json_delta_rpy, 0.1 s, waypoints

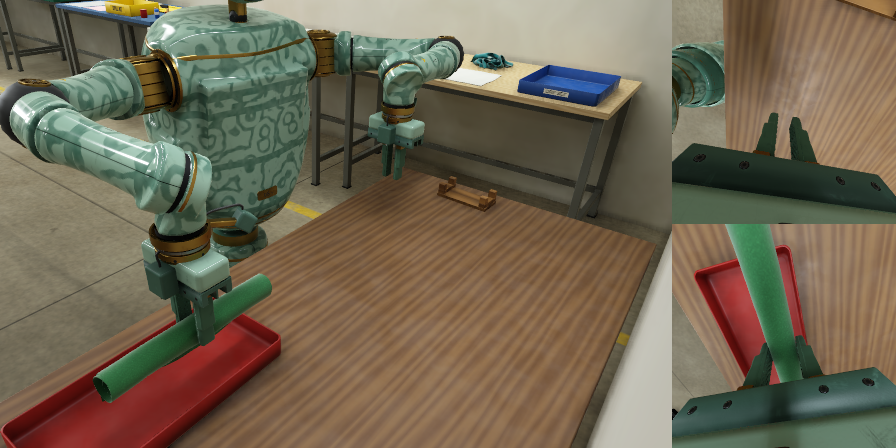R 561 -440 116, 1 0 -100, 99 12 1, 32. L 413 146 114, 0 0 -100, 100 9 0, 18. Base. Camera 1047 -684 571, -60 62 -50, 71 70 2

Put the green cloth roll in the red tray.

{"right": {"position": {"x": -7.4, "y": -35.1, "z": 3.6}, "rotation": {"roll": -0.3, "pitch": -0.1, "yaw": -0.1}, "grip": 0.20}, "left": {"position": {"x": -1.2, "y": 0.6, "z": 0.3}, "rotation": {"roll": -0.1, "pitch": 0.1, "yaw": 0.0}}, "base": {"forward": 0.1, "left": 0.0, "turn_left": 0.1}}
